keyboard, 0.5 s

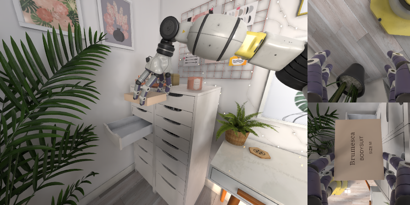R -13 125 608, -27 93 26, 68 -1 73, 166, tips 29 -96 235, 29 95 235, -29 94 236, -29 -96 235. L -363 929 83, -4 97 26, 6 26 -96, 202, tips 29 117 235, 29 -116 235, -29 -116 235, -29 116 235. Camera 1265, 0 26 96, 100 0 0

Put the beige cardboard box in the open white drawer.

R> a67 f78 w60 e1 x15
